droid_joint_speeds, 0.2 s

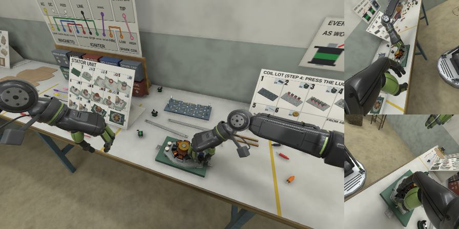R joints 78 38 -93 93 109 -53 -52, 448 -65 858, 0 0 -100, -11 99 0, 16, tips 17 27 124, 23 54 125, 6 60 126, -10 40 64, -21 39 57. L joints 124 81 -118 123 116 -60 -33, 360 254 1005, -1 1 -100, -36 93 1, 24, tips 15 -27 124, 24 -66 125, 6 -66 126, -10 -41 66, -21 -39 60. Torso joints 404. Base. Head 6 41. Camera 106 10 1381, 75 7 -66, 10 -100 0

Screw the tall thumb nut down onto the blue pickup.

[0.35, 0.25, -0.56, 0.64, -1.05, 0.93, 2.19, 0.99, 0.004, -0.007, 0.001, -0.001, -0.006, -0.002, -0.002, -0.005, -0.002, 0.000, 0.000, -0.014, 0.005, 0.000, -0.008, 0.00, 0.00, 0.00, 0.00, 0.00, 0.00, 0.01, 0.75, 0.000, 0.000, 0.000, 0.000, 0.000, 0.000, 0.000, 0.000, 0.000, 0.000, 0.000, 0.000, 0.000, 0.000, 0.000, 0.000, 0.000, 0.000, 0.00, 0.00, 0.00]
